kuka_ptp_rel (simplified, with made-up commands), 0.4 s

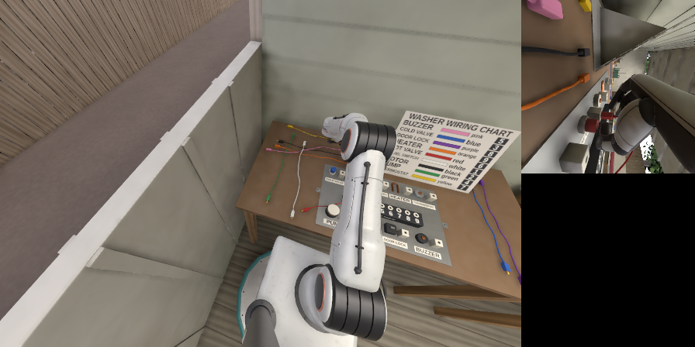R joints -9 59 72 -94 117 39, 601 -119 51, -70 -42 -58, 41 -90 15, 21, tips 24 37 154, 24 96 157, 9 62 105, -14 57 94, -30 55 85. Torso joints 537. Base. Head 22 56. Camera 8 183 751, 51 21 -83, 37 -93 0

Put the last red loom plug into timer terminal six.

PTP_REL {A1 -0.91, A2 -0.53, A3 -4.90, A4 -2.37, A5 5.45, A6 -6.09}
GRIP(20.8)
